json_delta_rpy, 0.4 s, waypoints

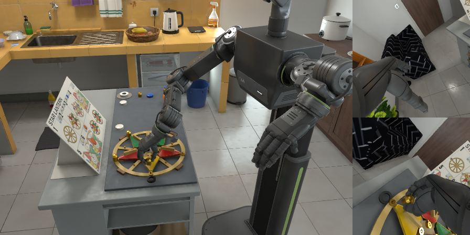R 518 -59 79, 0 -1 -100, 100 -9 0, 15, tips 12 25 104, 20 52 105, 4 52 105, -9 35 47, -18 35 43. L 358 433 426, 0 0 -100, -100 0 0, 81, tips 13 10 103, 18 -89 104, 3 -90 105, -11 -90 102, -24 -88 86. Base. Camera 740 825 830, -31 -80 -52, -93 36 0

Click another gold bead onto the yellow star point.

{"right": {"position": {"x": -0.1, "y": 18.9, "z": -17.5}, "rotation": {"roll": 0.2, "pitch": -0.2, "yaw": 0.1}, "grip": 0.01, "thumb": {"thumb_x": 1.7, "thumb_y": 22.0, "thumb_z": -8.0}, "index": {"index_x": -2.0, "index_y": -10.8, "index_z": -3.9}, "middle": {"middle_x": -0.1, "middle_y": -10.3, "middle_z": -4.8}, "ring": {"ring_x": -0.2, "ring_y": 0.1, "ring_z": -0.2}, "little": {"little_x": 0.3, "little_y": 0.0, "little_z": 0.1}}, "left": {"position": {"x": -0.3, "y": -0.7, "z": 0.3}, "thumb": {"thumb_x": 0.0, "thumb_y": -0.1, "thumb_z": 0.0}}, "base": {"forward": 0.0, "left": -0.2, "turn_left": 0.0}}
